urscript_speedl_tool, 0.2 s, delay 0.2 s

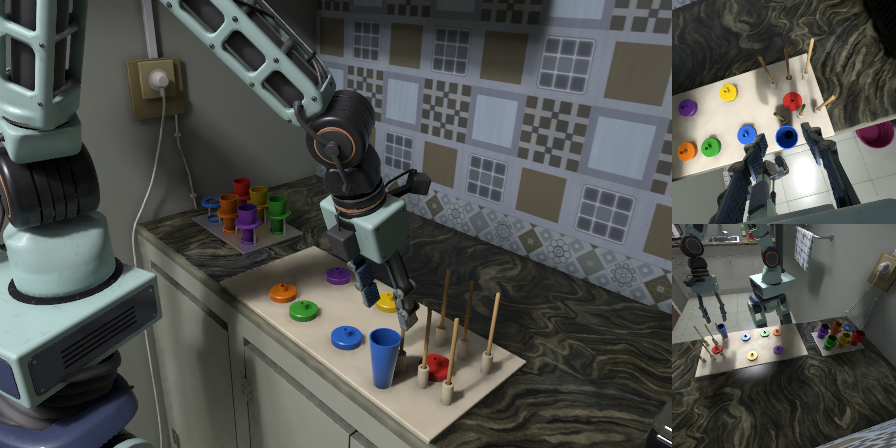R 80 407 625, 25 94 23, 65 1 -76, 60. Base. Camera 560, 1 42 91, 100 -2 0

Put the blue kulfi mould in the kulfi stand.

speedl(in_tool([0.001, 0.000, 0.003, 0.00, 0.00, 0.00]), a=5)
rq_move(143)
set_base([0.000, 0.000, 0.00])
